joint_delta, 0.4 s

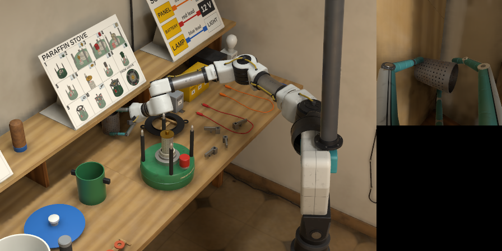R joints 97 55 -104 74 -140 35 -84, 863 -446 57, 83 -20 -52, 32 -59 74, 91, tips 0 -54 199, 40 22 200, -47 27 199. Torso joints 261. Base. Camera 250 1509 1534, 11 -80 -59, -99 -15 2

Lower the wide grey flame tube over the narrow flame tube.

R503502500504503503497468t500513499i486493498m517490499 B500500500
